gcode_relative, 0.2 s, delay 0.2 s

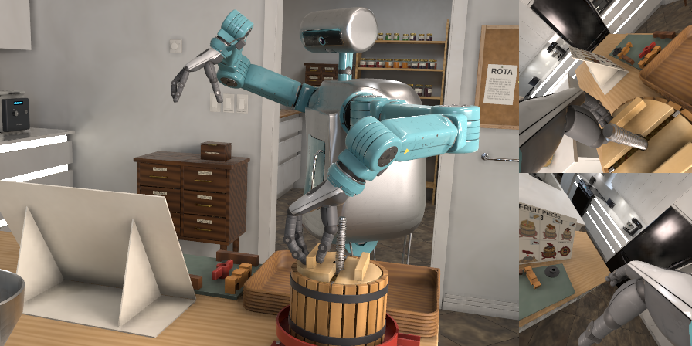R 457 -4 423, 0 0 -100, 100 0 0, 96, tips 15 -12 123, 21 106 124, 4 106 125. L 284 655 193, -4 4 -100, -89 45 5, 8, tips 15 -35 124, 23 -59 125, 7 -58 126. Base. Camera 518 1595 506, -14 -97 -18, -99 14 3

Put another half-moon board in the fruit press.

T2 G91 G1 X-0.5 Y0.9 Z-3.5 A-1.5 B-0.9 C0.0 S0.0
